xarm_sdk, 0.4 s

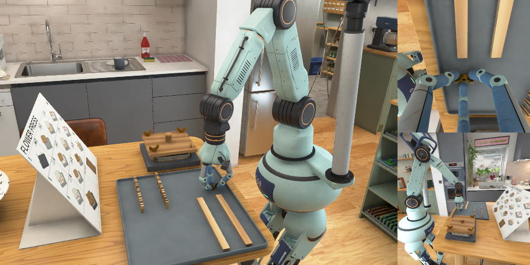R 338 160 976, -1 0 -100, 86 -51 -1, 23, tips 0 -19 147, 17 10 147, -17 9 146. Base. Camera 654 996 1545, -28 -87 -40, -96 29 2
arm.set_servo_cartesian([337.9, 160.4, 975.9, -179.6, 0.4, 59.4])
arm.set_gripper_position(138)
arm.move_thumb(0.0, -19.3, 146.7)
arm.move_index(17.0, 9.7, 146.8)
arm.move_middle(-17.3, 9.4, 146.5)
base.move(0.0, 0.0, 0.0)

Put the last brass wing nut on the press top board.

arm.set_servo_cartesian([338.2, 160.6, 970.9, -179.7, 0.3, 59.4])
arm.set_gripper_position(38)
arm.move_thumb(0.0, -10.3, 146.7)
arm.move_index(8.4, 5.1, 146.8)
arm.move_middle(-9.5, 5.9, 146.6)
base.move(0.1, -0.1, 0.0)
